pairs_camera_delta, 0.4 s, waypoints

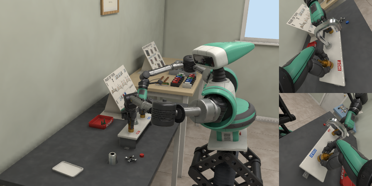R 22 112 1823, -2 94 33, -21 32 -92, 22, tips 15 28 124, 24 64 125, 6 66 125, -10 42 56, -22 41 52. L -44 176 1633, -2 95 32, 15 32 -94, 21, tips 15 -29 124, 25 -65 125, 6 -67 126, -10 -41 57, -22 -41 52. Base. Camera 812, 2 -94 -33

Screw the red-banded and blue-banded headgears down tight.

R: position x=-1 y=+1 z=-1 rotation rx=-1.1 ry=+35.3 rz=+12.5 grip=-15 thumb thumb_x=+3 thumb_y=+25 thumb_z=-9 index index_x=-2 index_y=-11 index_z=-4 middle middle_x=+0 middle_y=-11 middle_z=-4 ring ring_x=-1 ring_y=+2 ring_z=-1 little little_x=+0 little_y=+1 little_z=-1 | L: position x=-3 y=+0 z=+0 rotation rx=-0.7 ry=+35.7 rz=+12.2 grip=-15 thumb thumb_x=-1 thumb_y=-23 thumb_z=-8 index index_x=-2 index_y=+10 index_z=-3 middle middle_x=+0 middle_y=+13 middle_z=-5 ring ring_x=+0 ring_y=-2 ring_z=-1 little little_x=+0 little_y=-1 little_z=-1
